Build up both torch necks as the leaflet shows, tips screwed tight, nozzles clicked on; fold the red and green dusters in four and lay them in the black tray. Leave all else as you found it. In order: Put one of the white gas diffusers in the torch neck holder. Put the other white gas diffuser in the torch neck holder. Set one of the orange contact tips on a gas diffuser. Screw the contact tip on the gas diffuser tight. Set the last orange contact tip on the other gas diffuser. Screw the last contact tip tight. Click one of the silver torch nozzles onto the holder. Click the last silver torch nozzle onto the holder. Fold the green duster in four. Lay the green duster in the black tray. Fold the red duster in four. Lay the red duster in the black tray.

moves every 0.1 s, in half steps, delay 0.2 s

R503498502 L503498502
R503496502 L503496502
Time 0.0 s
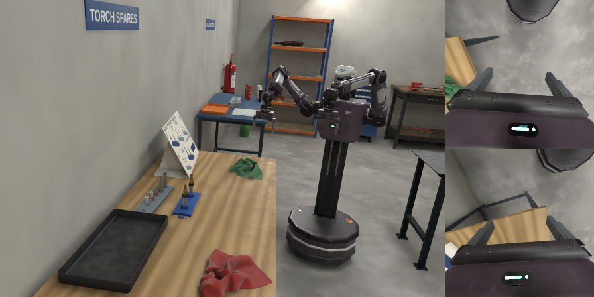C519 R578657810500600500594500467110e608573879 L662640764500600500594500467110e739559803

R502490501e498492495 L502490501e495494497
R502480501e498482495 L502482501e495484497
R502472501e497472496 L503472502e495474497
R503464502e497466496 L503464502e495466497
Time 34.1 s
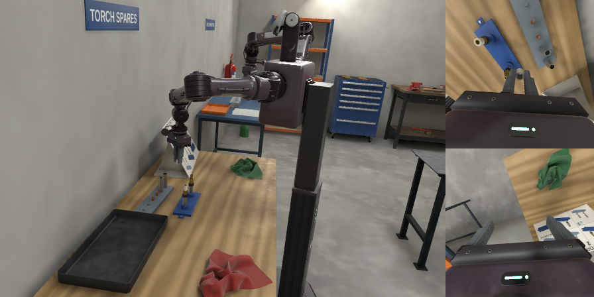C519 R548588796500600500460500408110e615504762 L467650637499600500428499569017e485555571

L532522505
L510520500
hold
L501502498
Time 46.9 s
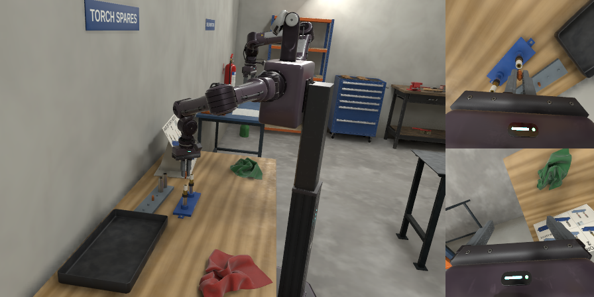C519 R547588796500600500460500408110e614504762 L473656609500600500414500449011e505560549

L504512499
L504526499
L502530500
L502526500
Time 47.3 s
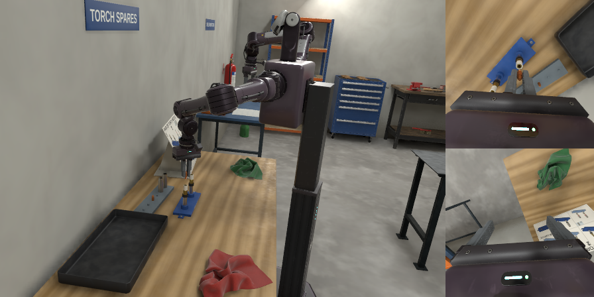C519 R548588796500600500460500408110e615504762 L473657609500600500414500449011e505560549

L504518499
L502510500500498502500
L502508500
L502508500500500500500
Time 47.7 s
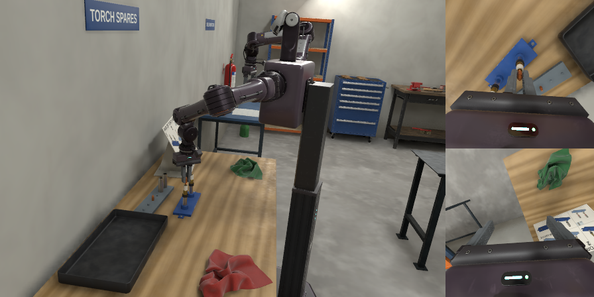C519 R548588796500600500460500408110e615504762 L473663609500600500414500449011e504562550

L502506500
L504506499
hold
hold
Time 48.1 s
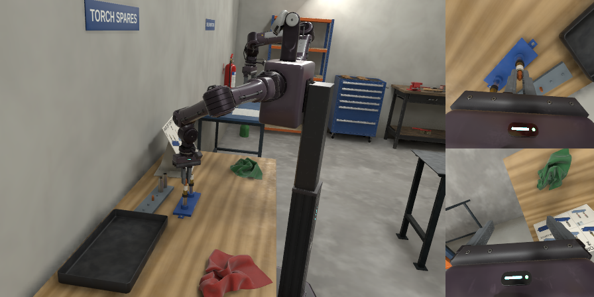C519 R548588796500600500460500408110e615504762 L473664609500600500414500448011e503562550

L504502499500544500500
L504502499500586500500e494494501
L504502499500600500500
L504502499500604500500
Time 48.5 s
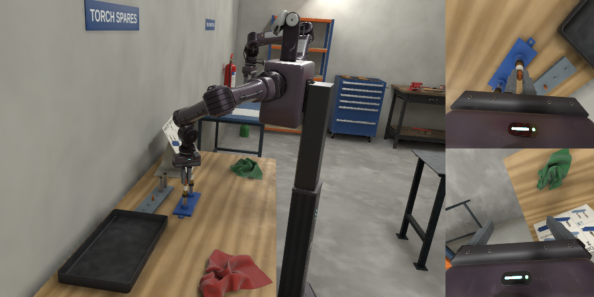C519 R548588796500600500460500408110e615504762 L473664609500600500405500469011e503562550

L504502499500604500500
L504502499500604500500
L504502499500604500500
L504502499500602500500
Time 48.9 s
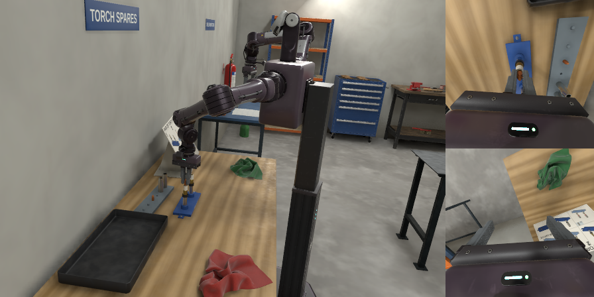C519 R548588796500600500460500408110e615504762 L473664609500600500410500544011e503561550

L506502499500602500500e493492504
L506502499500604500500
L506502499498604500500
L506502499500604500500
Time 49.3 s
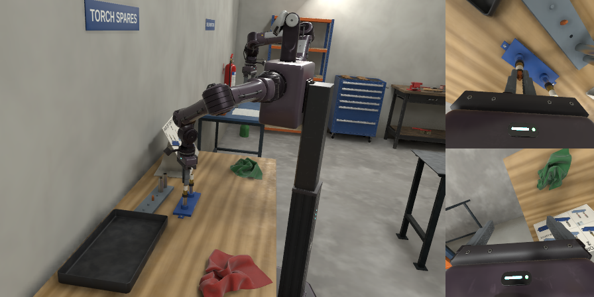C519 R548588796500600500460500408110e615504762 L473664609500600500466500594011e503561550

L506502499500604500500
L506502499500604500500
L505502497500604498500
L505502497500604498500
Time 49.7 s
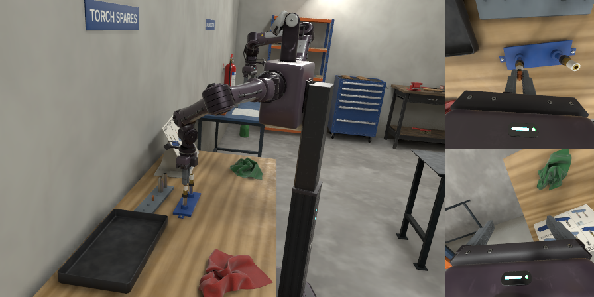C519 R548588796500600500460500408110e615504762 L473664609499600500542500591011e502560550

L505502497500602500500
L505502497500602500500e493494506
L505500497498604500500
L503500497498604500500
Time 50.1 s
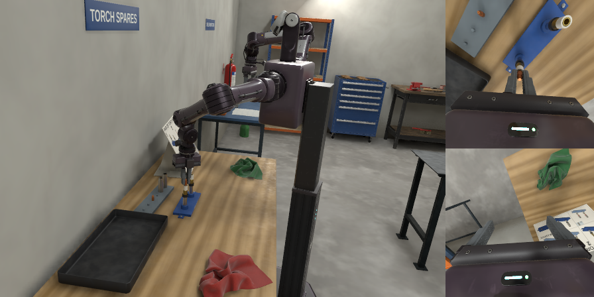C519 R548588796500600500460500408110e615504762 L473665609499600501597500526011e502560550

L503500497498602499500
L503500497498594500510
L503500497500560500508
hold
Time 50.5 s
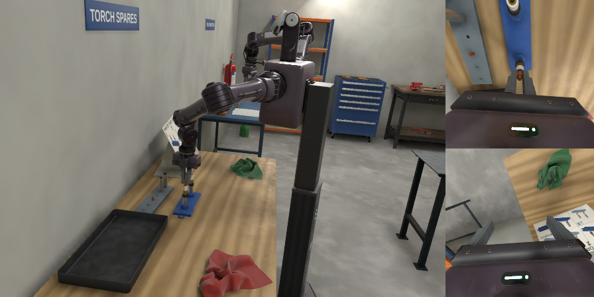C519 R548588796500600500460500408110e615504762 L473665609500600500591500459011e502560551

hold
hold
hold
hold
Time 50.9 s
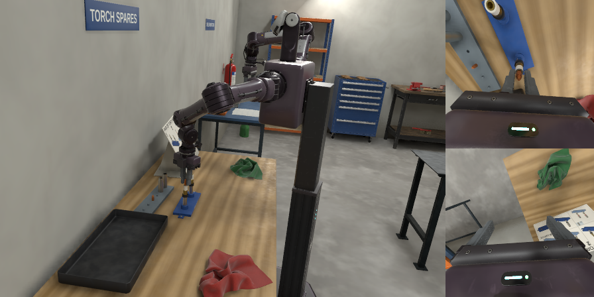C519 R548588796500600500460500408110e615504762 L473665609500600500583500444019e502560551

hold
Le502508500
Le505516497
hold
Le504518501
hold
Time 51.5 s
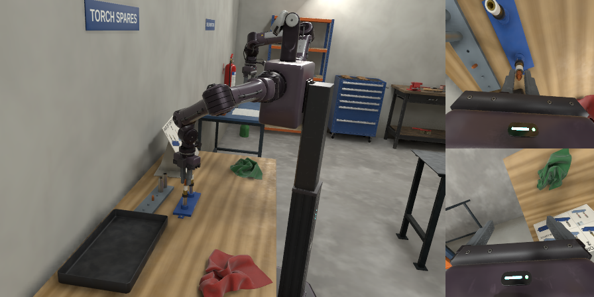C519 R548588796500600500460500408110e615504762 L473665609500600500583500444019e503562550

Le506518499
hold
Le504514499
hold
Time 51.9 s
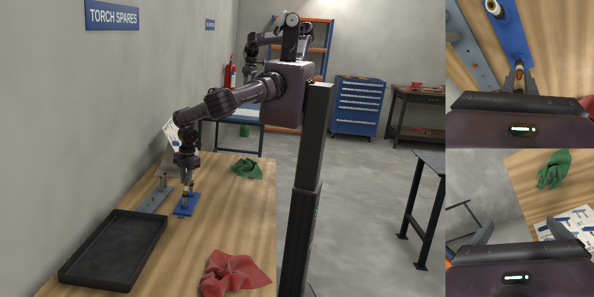C519 R548588796500600500460500408110e615504762 L473665609500600500583500444019e504565549

Le506518499
hold
Le504520501
L500498500500468500500
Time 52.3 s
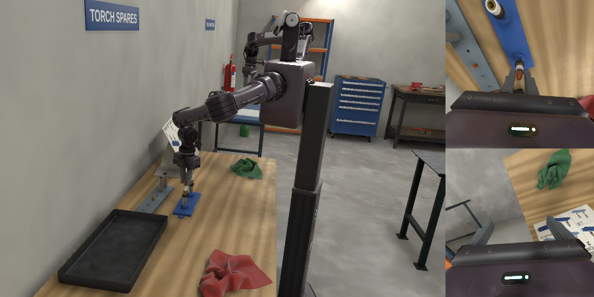C519 R548588796500600500460500408110e615504762 L473664609499600500583501444019e506567549

L504500499500422500500
L502498500500396500500
L502500500500392500500
L502500500500392500500
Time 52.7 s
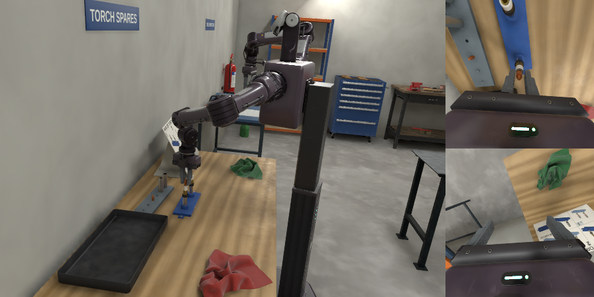C519 R548588796500600500460500408110e615504762 L473665609500600500598500480019e507570549

L502500500500390500500
L502498500500390502500
L501498498500390502500
L501500498500390500500
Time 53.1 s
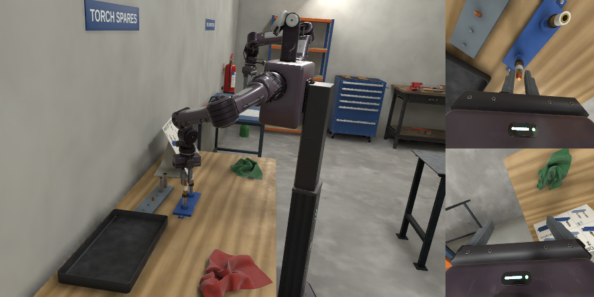C519 R548588796500600500460500408110e615504762 L473665609500600500587500550019e507570549

L502498500500390500500
L502498500500390500500
L502500500502392500500e497498503
L502500500502390500500
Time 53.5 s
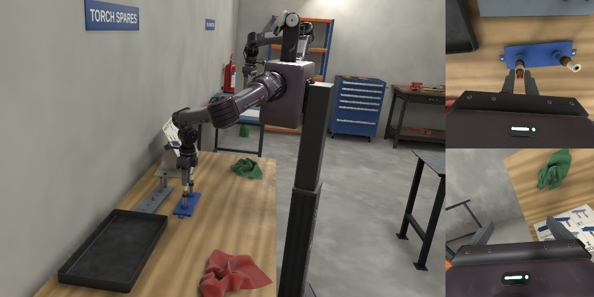C519 R548588796500600500460500408110e615504762 L473665609500600500521500598019e507571549

L501498498500390500500
L504498499500390500500
L502498500500390500500
L502500500500390500500
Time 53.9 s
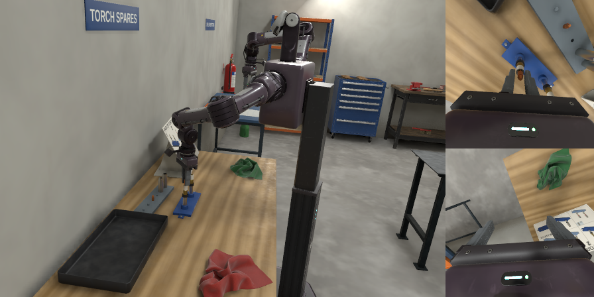C519 R548588796500600500460500408110e615504762 L473665609500600500433500575019e507570548

L502500500500392500500
L502498500500392500500
L502500500500390500500
L502500500500390500500
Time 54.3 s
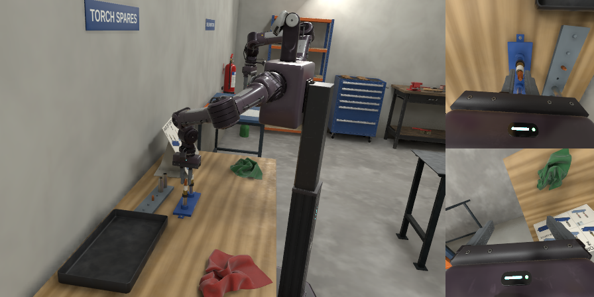C519 R548588796500600500460500408110e615504762 L473665609500600500401500511019e507571548

L502498500502390500500
L502498500502390500500
L501498498500390500500
L501500498500390500500
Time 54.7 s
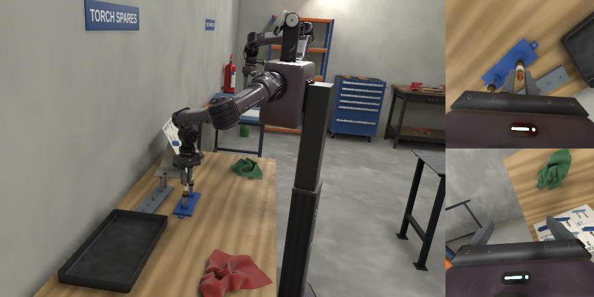C519 R548588796500600500460500408110e615504762 L473665609500600500425500434019e508572548

L502500500500392500500e497502503
L502500500500420500500
L502498500500460500500
L502498500500482500500
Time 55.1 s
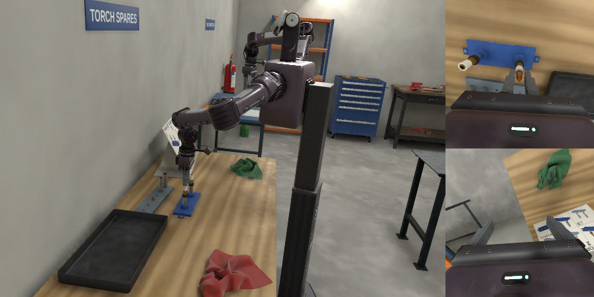C519 R548588796500600500460500408110e615504762 L473665609500600500498500400019e508572548

L502498500500488500500
L502500500500488500500
L502500500500488500500
L502498500500488500500
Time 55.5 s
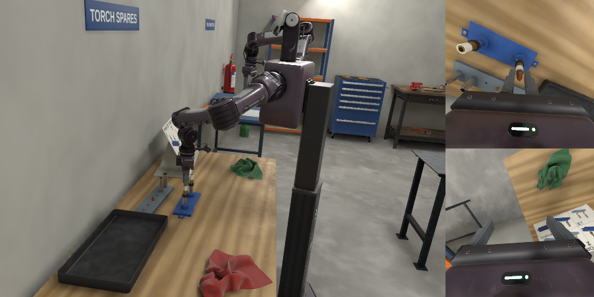C519 R548588796500600500460500408110e615504762 L473665609500600500520500402019e507572549

L501498498500486500500
L501500498500486502500
L502500500500488502500
L502498500500488500500
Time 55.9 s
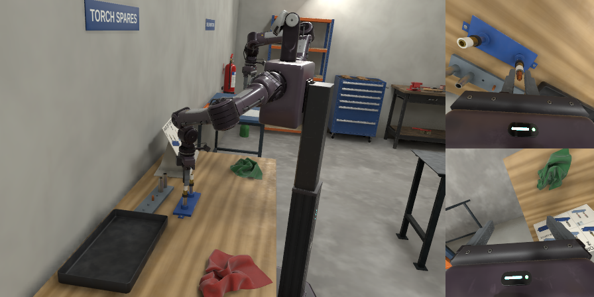C519 R548588796500600500460500408110e615504762 L473665609500600500530499405019e507572549

L502498500502488500500
L502500500502488500500
L504500499500488500500
L501498504500490500500e501518504
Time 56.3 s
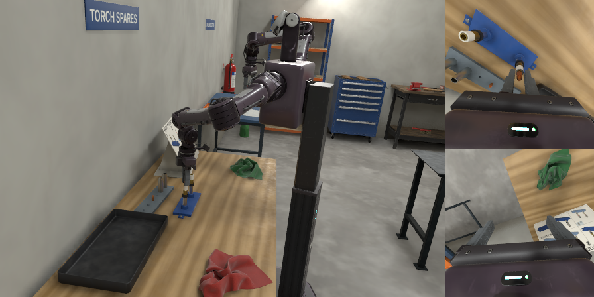C519 R548588796500600500460500408110e615504762 L473665609500600500539500408019e508572548

L498498509500490500500e510550508
L502500501500488500500e526570506
L504502491500488500500e529554501
L504500489e516526500
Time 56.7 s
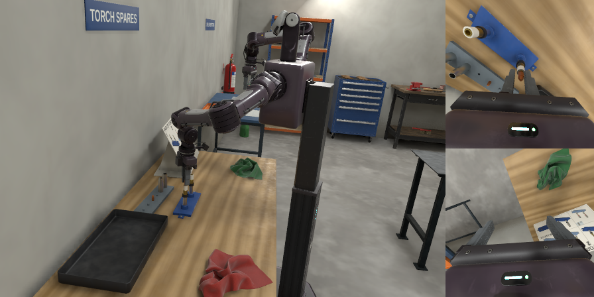C519 R548588796500600500460500408110e615504762 L473665610500600500548500412019e511581549

hold
L502500500500500500481
hold
hold
